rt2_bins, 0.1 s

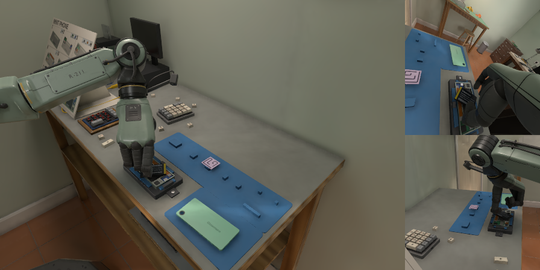R 360 -268 41, 0 0 -100, -75 -66 0, 24, tips 22 26 129, 22 86 130, 8 53 90, -13 48 80. Camera 40 -660 461, 67 48 -56, 58 -82 -2

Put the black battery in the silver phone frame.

0 129 127 126 126 125 128 202 128 128 128 128 128 128 128 128 128 128 128 128
